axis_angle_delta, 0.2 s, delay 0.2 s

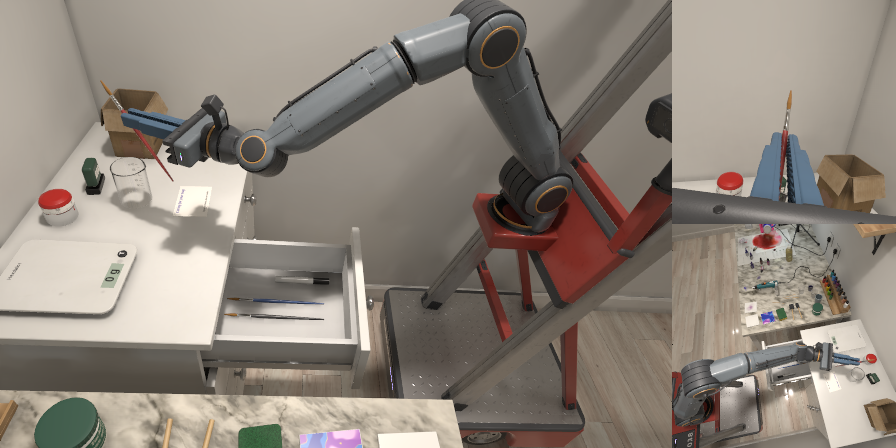R 963 49 387, 93 -37 -3, -37 -93 4, 8. Camera 638 795 832, -9 -73 -68, -99 3 10

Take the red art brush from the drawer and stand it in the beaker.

position: 7.5 -4.8 0.8; rotation: -0.21 -0.97 -0.14 13.5; gripper: 0.0
